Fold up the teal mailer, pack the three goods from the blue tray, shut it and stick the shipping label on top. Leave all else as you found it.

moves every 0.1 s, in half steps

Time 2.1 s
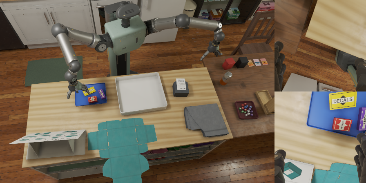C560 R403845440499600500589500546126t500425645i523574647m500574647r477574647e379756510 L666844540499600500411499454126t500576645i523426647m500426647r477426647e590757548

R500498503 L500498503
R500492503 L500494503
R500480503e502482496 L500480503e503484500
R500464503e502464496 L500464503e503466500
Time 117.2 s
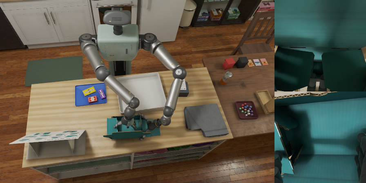C560 R494877388488599490599513507126t500420643i523574647m500574647r477574647e454789449 L522887392424565499500498400126t500594632i523415641m500411638r477397628e588804466

Rt500519507 L500496500t500489507i500502500m500506503r500504503
Rt500519507 L502496499t500487508i500503500m500507504r500504504
Rt500520507 L502496499t500491506m500507504r500504503
Rt500519507 L500496500t500495503i500503501m500508504
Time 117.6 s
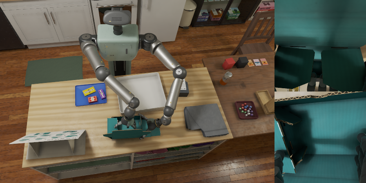C560 R494876388487599490599513507126t500423644i523574647m500574647r477574647e454789449 L523886392424565498500498400126t500586637i523417641m500412638r477400631e588804467

L501496502m500508504
L501496502m500508504r500502501
Rt500517506 L500496500i500501501
L500496500
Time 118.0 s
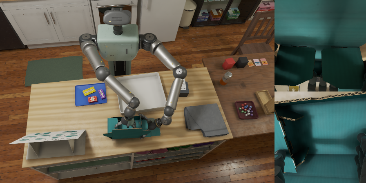C560 R494876388487599490599513507126t500425645i523574647m500574647r477574647e454789449 L523886392424565498500498400126t500585638i523419641m500415639r477403632e588803467

L500496500
Lm500507504
Lt500498501
Rt500516505
Li500501501m500507503r500501501
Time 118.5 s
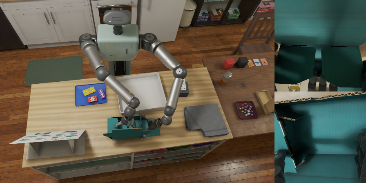C560 R494876388487599490599514507126t500425645i523574647m500574647r477574647e454789449 L524886392424565499500498400126t500585639i523419642m500416640r477404633e588803467

R501518502
R501508502t500515505
R501498502
R501490502 Lm500508504
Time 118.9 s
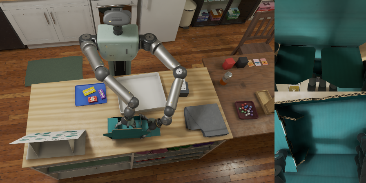C560 R494875388489599491599512507126t500429647i523574647m500574647r477574647e453788449 L524886392424565499500498400126t500584639i523420643m500416640r477404634e589803467

R501482504t500506501i500498500m500498500r500498500e475478493 L498498501
R496476505500500490500t500502498i500494500m500494500r500494500 Lt500499501m500509504
R490470507501500487500t500501497i500491500m500491500r500491500
R483466510500498483500t500504498i500490500m500490500r500490500 Lt500493504i500501500m500501500r500501501
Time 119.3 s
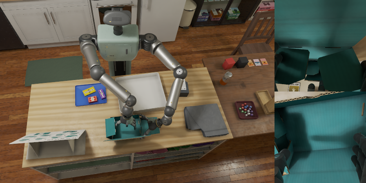C560 R494870389496600491600505508115t500434646i523566647m500566647r477566647e446782447 L524886392424565499500498400126t500584639i523420643m500423644r477404633e589803467

R478464513501498480500t500507498i500490499m500490499r500490499e412462484 Lt500489505i500504502m500502501r500506503
R476464515499498478500t500507499i500490499m500490499r500490499e410466488 Lt500489506i500505503m500503502r500506503
R479468515501498480500t500506500i500497500m500497500r500496500e418480492 Lt500489505i500506503m500505503r500507503
R488480511501500487500t500505500i500497500m500496500r500496500 Lt500486506i500510505m500509505r500509505
